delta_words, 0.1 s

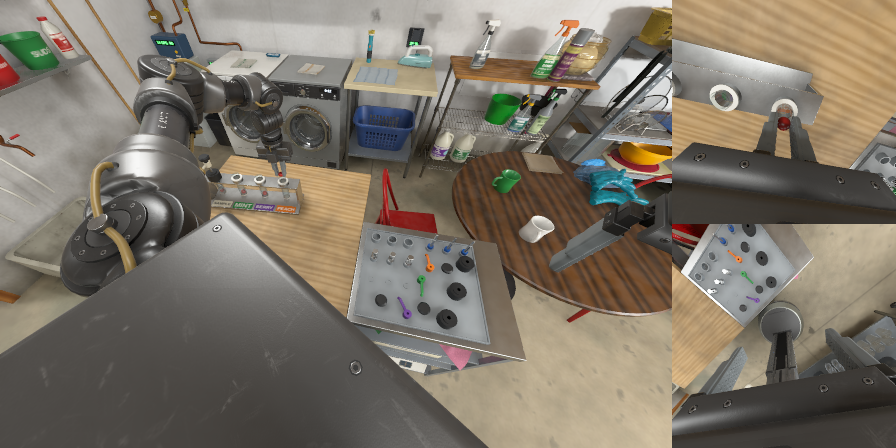R 303 228 81, 0 100 0, 75 0 -67, 110. L -209 559 665, 0 100 0, 99 0 -11, 17. Base. Head 42 53. Camera 1587, 0 80 60, 100 0 0

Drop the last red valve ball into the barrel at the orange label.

R right 0 L right 1 down 8 close 5 B500500500
